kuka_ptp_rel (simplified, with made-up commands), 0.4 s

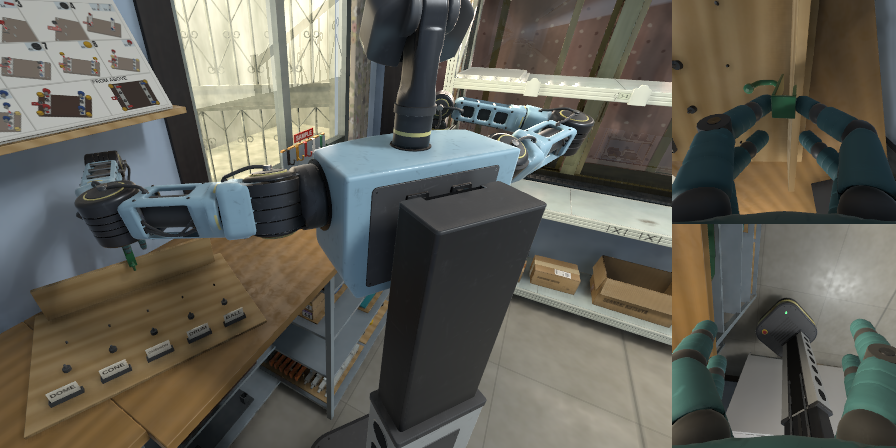R joints 122 84 -110 132 -80 96 1, 348 -300 271, 0 0 -100, -68 -73 0, 112, tips 19 -66 131, 19 66 131, -19 66 131, -19 -66 131. L joints 72 67 -72 62 -97 88 6, 501 541 167, 1 1 -100, 98 22 1, 15, tips 19 16 130, 19 -15 133, -19 -23 131, -19 23 131. Torso joints 824. Base. Camera -393 329 676, 78 -34 -52, -39 -92 0

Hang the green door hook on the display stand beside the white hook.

R: PTP_REL {A1 -0.11, A2 -0.30, A3 -0.08, A4 -0.34, A5 -0.02, A6 -0.14, A7 -0.09}
L: PTP_REL {A1 -0.43, A2 0.94, A3 1.42, A4 20.57, A5 0.15, A6 3.36, A7 31.40}
L: GRIP(0.3)
